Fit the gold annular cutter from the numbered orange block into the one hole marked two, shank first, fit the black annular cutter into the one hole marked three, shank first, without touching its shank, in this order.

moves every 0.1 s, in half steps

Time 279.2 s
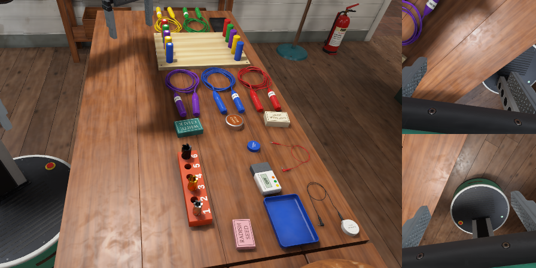C545 R421584318499600500433500426110e337540277 L462593433499600500433500426110e433549521

R496498499 L496498501
L498508501497504499500
L502524499495508497500e500522506
L510544493491516497500e498520507
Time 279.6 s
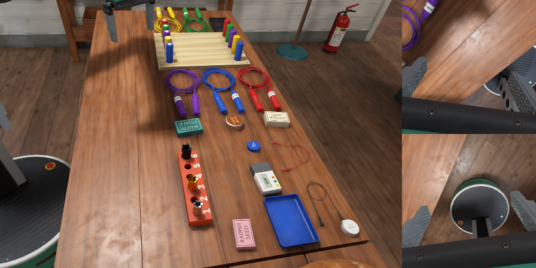C545 R421584318499600500433500426110e337540277 L463597433500600497430498429110e433552522

R498498501 L517564486488524495495e498518507
L526574475489526497500e517544495
L536574461489528497492e541598478
L540564454491524499500e554650460
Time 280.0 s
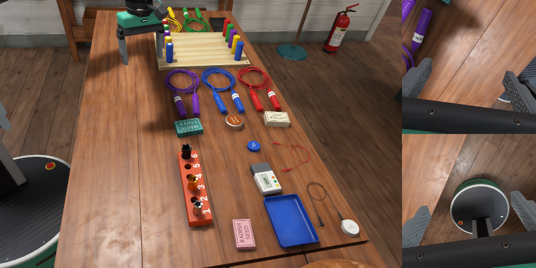C545 R421584318499600500433500426110e337540277 L470613426500599488417494445097e437563521

L538548454496518499500e551658442
L535538453500516500492e545636431
L539534444502516499500
L545534431502516499492e547588403
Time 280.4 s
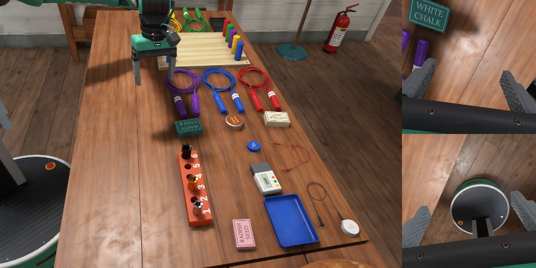C545 R421584318499600500433500426110e337540277 L479623414498599487410492457081e447593507

L549530423504514501500e548552401
L550524421506512500492e548524401
L547520418506510500500e545504404
L547516416508510498492e541500399
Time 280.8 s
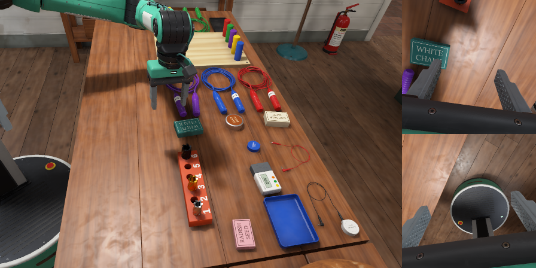C545 R421584318499600500433500426110e337540277 L489629398495600492407493464073e457600485

L544512415508510498500e534502397
L542512413506508498492e530492398
L539512412505508496500
L537512411505510496495
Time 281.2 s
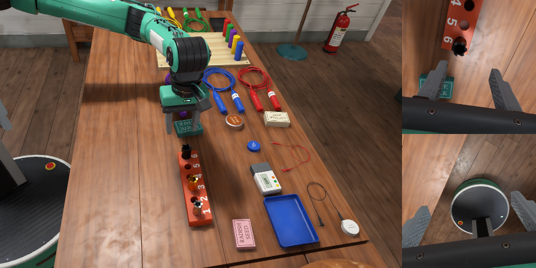C545 R421584318499600500433500426110e337540277 L500633376496600498404496472052e464599463

L531512412503510497500
L529510413501508496500
L522510426500508494500
L516508438500508494500
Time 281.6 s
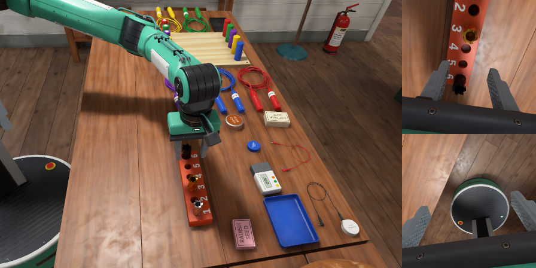C545 R421584318499600500433500426110e337540277 L506637358498600500402498480052e465598442

L511504455
L506502467499502496500
L503500482
L498498494499502498500
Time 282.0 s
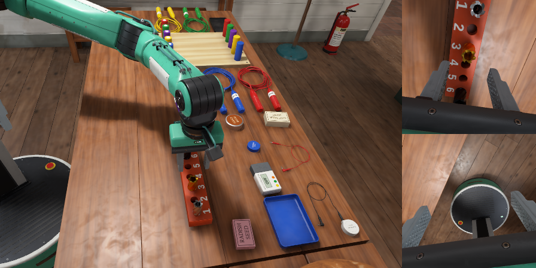C545 R421584318499600500433500426110e337540277 L507638352500600500402500481052e464598434

hold
hold
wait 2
L496496501
L494494502
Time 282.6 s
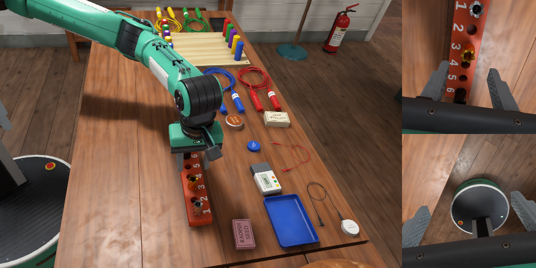C545 R421584318499600500433500426110e337540277 L507637352500600500402500482052e464598434

hold
hold
L499514498
L499534498
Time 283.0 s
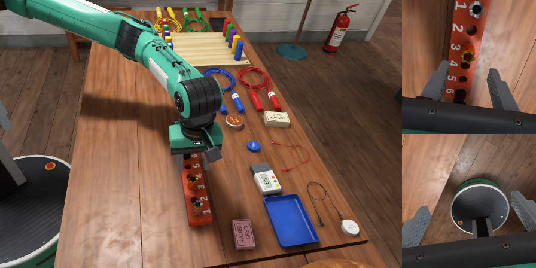C545 R421584318499600500433500426110e337540277 L507640352500600500402500482052e464598434

L499546498
L499550498
L499546498
L497538499500500500487e496508493
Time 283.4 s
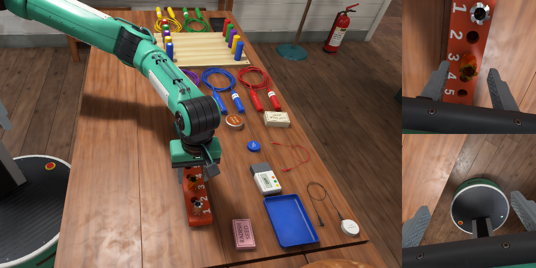C545 R421584318499600500433500426110e337540277 L507651351500600500402500482052e462603433

L498526501
L499516503
L496508501
hold
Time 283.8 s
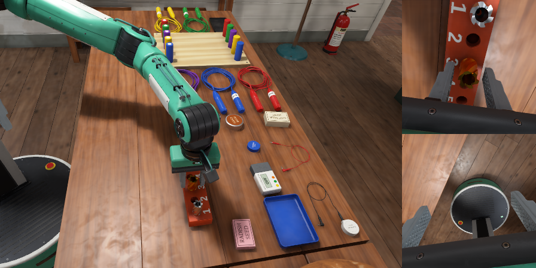C545 R421584318499600500433500426110e337540277 L507655352500600500402500482039e462604434

hold
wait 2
L498498501500500500461
hold
hold
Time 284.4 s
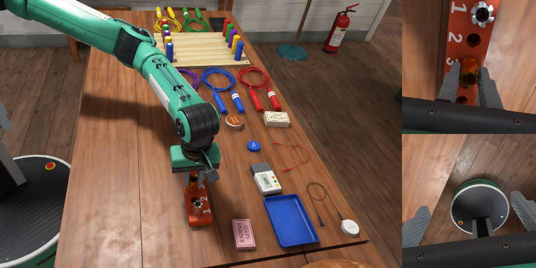C545 R421584318499600500433500426110e337540277 L507655352500600500402500482024e462604434

hold
L497492499
L497484499
L496474499
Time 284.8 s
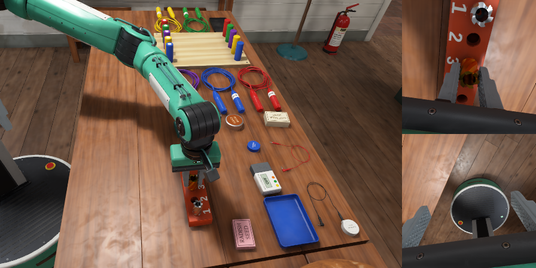C545 R421584318499600500433500426110e337540277 L507653352500600500402500482024e462603433

L496464501
L498458494
L500462481
L502474468
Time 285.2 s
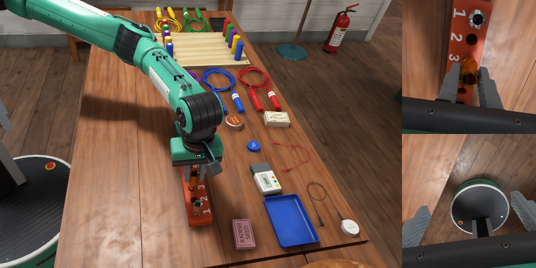C545 R421584318499600500433500426110e337540277 L508645349500600500402500482024e463600431

L505490463
L504504467
L502510480
L500510494
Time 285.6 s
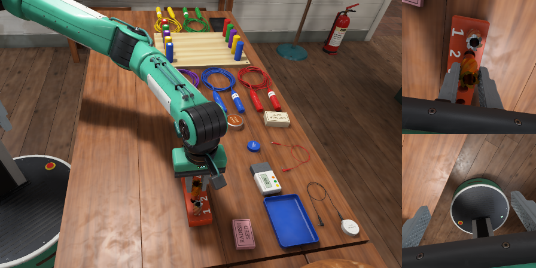C545 R421585318499600500433500426110e337540277 L509647343500600500402500482024e461598423

L497504499
hold
hold
L494500502
L494506502
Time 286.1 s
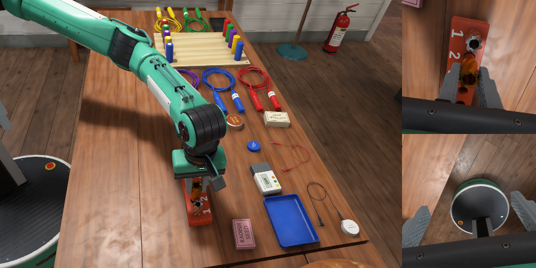C545 R421584318499600500433500426110e337540277 L509648343500600500402500482024e461599423

L496510501
L496510501
L496512501
L496516501
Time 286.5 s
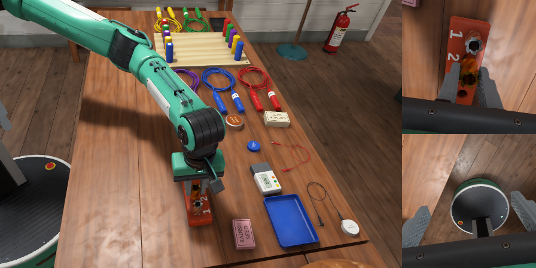C545 R421584318499600500433500426110e337540277 L509651343500600500402500482024e461601423

L498516501
L497512499
L496508501
L496502501
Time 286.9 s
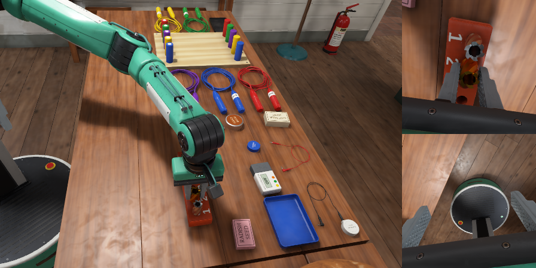C545 R421584318499600500433500426110e337540277 L509655343500600500402500482024e460602423

hold
hold
L498500501500500500528
hold
hold
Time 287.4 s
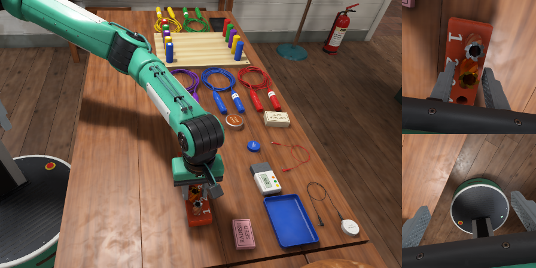C545 R421584318499600500433500426110e337540277 L509655343500600500402500482048e460602423

hold
R496498501 L496486499
L496466501
L495450516
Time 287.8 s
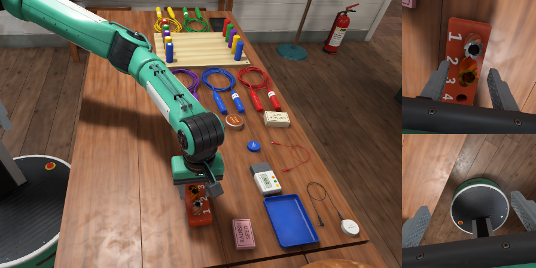C545 R421584318499600500433500426110e337540277 L509652343500600500402500482052e461601423

L488444542
L483454564
L480474582e512502584
L478490589
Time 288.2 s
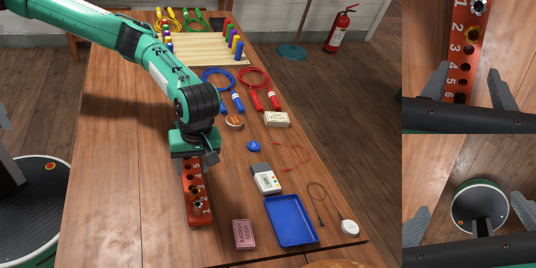C545 R421584318499600500433500426110e337540277 L506643356501600500402500482052e464600438

L478496589
L481502579
L483506566
L486508549
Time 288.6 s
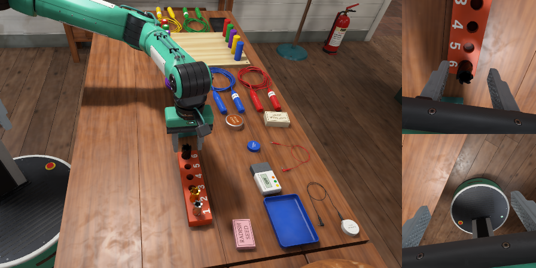C545 R421584318499600500433500426110e337540277 L503643373500600500402500482052e463602457

L489510533
L493510519
hold
hold
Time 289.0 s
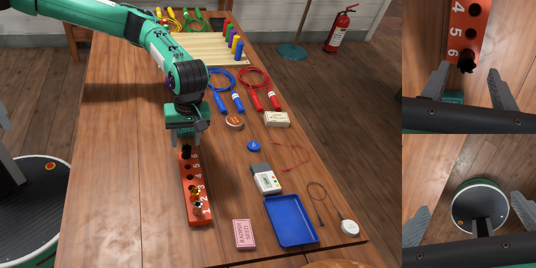C545 R421584318499600500433500426110e337540277 L502645378500600500402500482052e463603462

hold
L500512500
L503528501
L501532502
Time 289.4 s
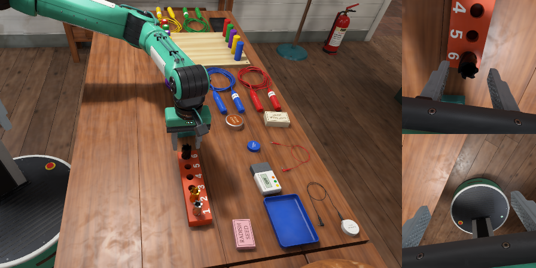C545 R421584318499600500433500426110e337540277 L502649378500600500402500482052e462604462

L498530501500500500490
L498522501
L498516501
hold
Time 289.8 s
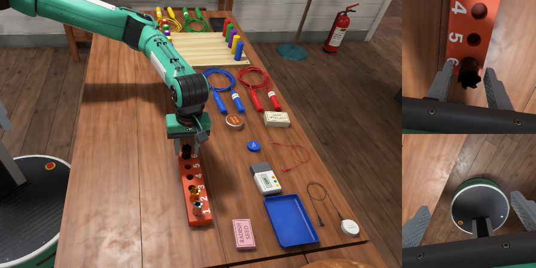C545 R421584318499600500433500426110e337540277 L503655378499600500402500482042e461606462

L497500499
hold
hold
L498496501499500498460
L498496501499500498460
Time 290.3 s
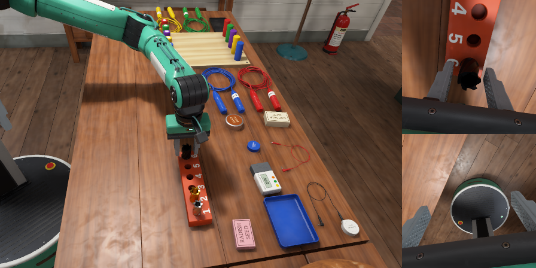C545 R421584318499600500433500426110e337540277 L503655378500600500402500482032e461606462

L496498501500500500468
hold
L496496499
L496490499
L498480501
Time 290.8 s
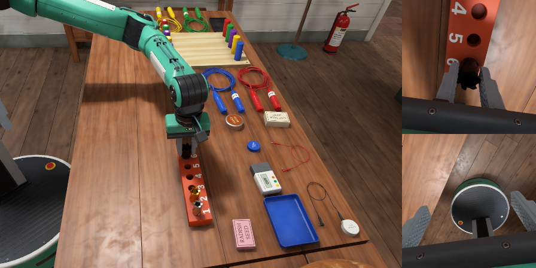C545 R421584318499600500433500426110e337540277 L503654378500600500402500482027e461606462

L498468501
L497460499
L500458485
L503460470
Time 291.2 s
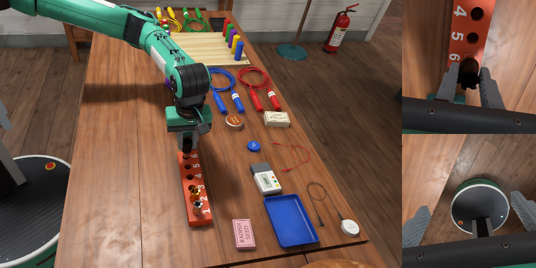C545 R421584318499600500433500426110e337540277 L503646376500600500402500482027e462603461

L508470445
L511484429e509486422
L512494425
L511498429
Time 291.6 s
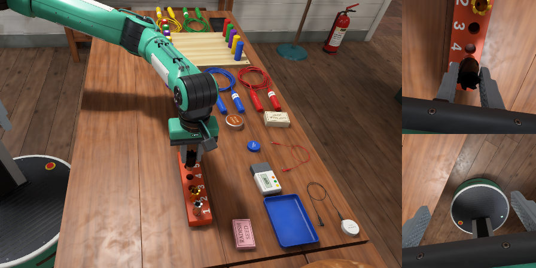C545 R421584318499600500433500426110e337540277 L506644361499600500402499482027e464601446

L509506443
L506510454
L504514472
L500514485
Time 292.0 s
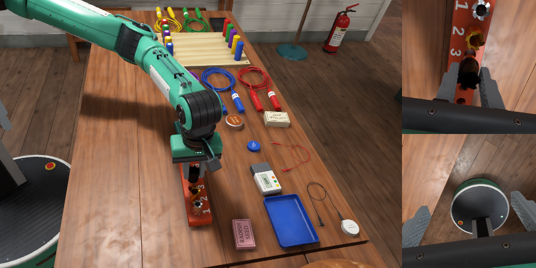C545 R421584318499600500433500426110e337540277 L508647352500600500402500482027e463601434

L498506494
hold
hold
hold
L496504501
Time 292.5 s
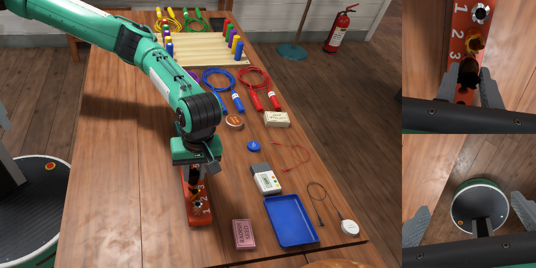C545 R421584318499600500433500426110e337540277 L508648351500600500402500482027e463601433

L496510501
L496512499
L496512499
L496514501
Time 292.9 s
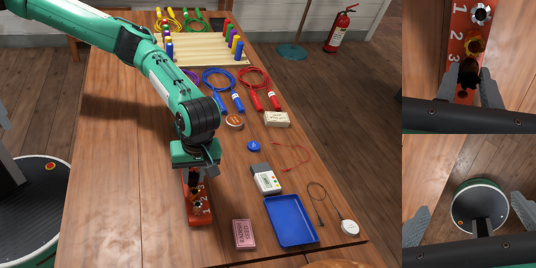C545 R421584318499600500433500426110e337540277 L508651351500600500402500482027e462602433

L498516501
L498514501
L497510499
L497506499
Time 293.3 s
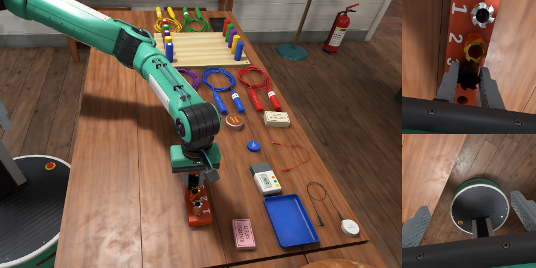C545 R421584318499600500433500426110e337540277 L508655351500600500402500482027e462604433

L496504501
hold
hold
L498502501500500500525
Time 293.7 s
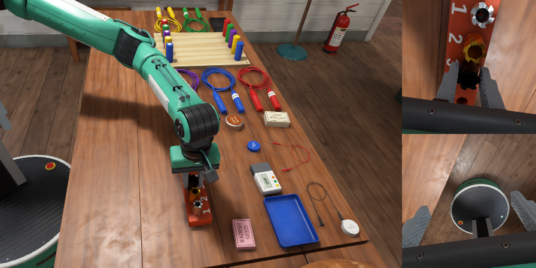C545 R421584318499600500433500426110e337540277 L508655351500600500402500482027e462604433

hold
hold
hold
L496494501
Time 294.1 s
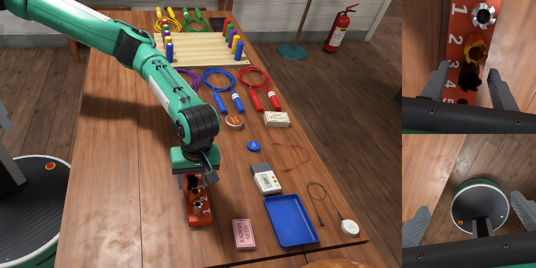C545 R421585318499600500433500426110e337540277 L508656351500600500402500482052e462605433

L496476501
L496452501
L494428502
L490414503500500500518
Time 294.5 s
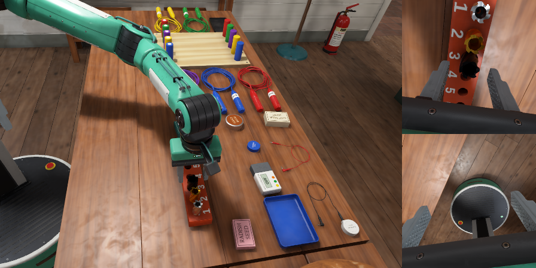C545 R421584318499600500433500426110e337540277 L507646352500600500402500482052e463601434

L480410510
L472416517e511468515
L467432521
L465446522e509476520
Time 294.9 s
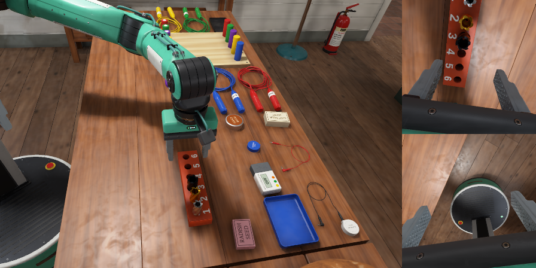C545 R421584318499600500433500426110e337540277 L502628355501600499402501482070e465595439

L473464519e509472520
L479474513e508468518
L485486507501500502500
hold
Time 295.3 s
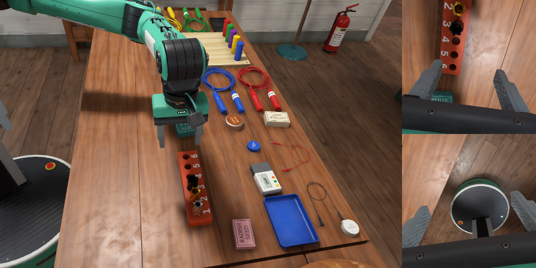C545 R421584318499600500433500426110e337540277 L498623358500600500402500482070e467590444

hold
hold
hold
hold
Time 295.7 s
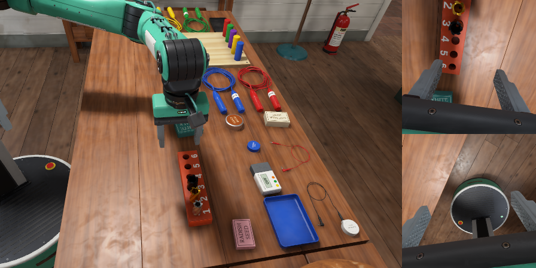C545 R421584318499600500433500426110e337540277 L498623358500600500402500482070e467590444

hold
hold
hold
hold
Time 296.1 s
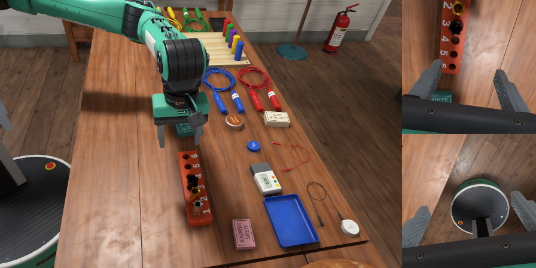C545 R421584318499600500433500426110e337540277 L498623358500600500402500482070e467590444

done
